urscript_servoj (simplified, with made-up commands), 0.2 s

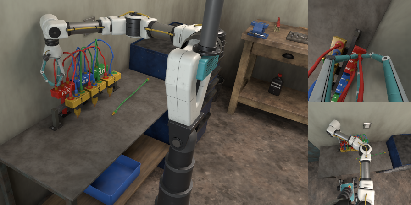R joints 86 15 -87 70 84 -89 61, 693 -37 200, 1 0 -100, 99 -11 1, 14, tips 0 -12 197, 11 8 199, -12 7 199. Torso joints 439. Base. Camera -290 876 929, 38 -76 -53, -87 -49 8
servoj([1.4940, 0.2574, -1.5265, 1.2203, 1.4732, -1.5621, 1.0722])
rq_move(235)
set_thumb([0.000, -0.012, 0.197])
set_index([0.011, 0.008, 0.199])
set_middle([-0.012, 0.007, 0.199])
set_torso([0.439])
set_base([0.000, 0.000, 0.0000])

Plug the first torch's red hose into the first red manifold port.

servoj([1.5448, 0.2767, -1.4977, 1.2671, 1.5090, -1.6211, 1.2026])
rq_move(207)
set_thumb([0.000, -0.024, 0.198])
set_index([0.021, 0.013, 0.199])
set_middle([-0.023, 0.014, 0.199])
set_base([0.000, 0.000, -0.0002])
